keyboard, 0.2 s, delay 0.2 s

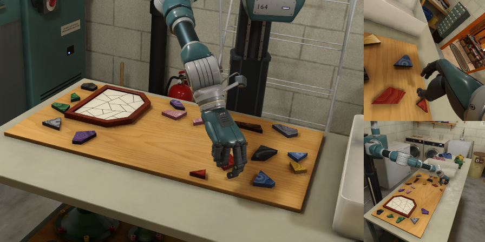R 145 604 1035, 0 100 -1, 54 -1 -84, 34, tips 15 21 124, 24 70 125, 6 71 125, -10 40 66, -21 39 59. Base. Camera 656, 3 43 90, 100 -7 0

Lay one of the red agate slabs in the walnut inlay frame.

> a13 w4 x1 thumb 0 -5 1 index 0 4 2 middle 0 3 1
